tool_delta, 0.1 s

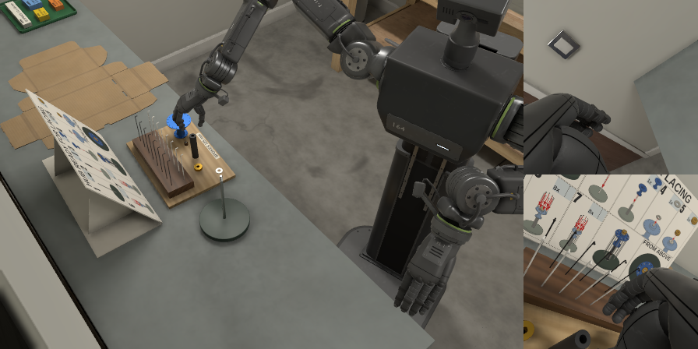R -197 1011 1054, 0 100 0, -98 0 -21, 36, tips 12 15 105, 18 64 106, 3 64 105, -10 64 102, -23 66 92. L 272 808 439, 0 100 0, 59 0 80, 81, tips 13 10 103, 18 -89 104, 3 -90 105, -11 -90 102, -24 -88 86. Base. Camera 1155, 0 76 65, 100 0 0

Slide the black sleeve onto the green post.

R500501515500500500501t500500500i500500500m500499500r500500500l500500500 L500500500 B500500500
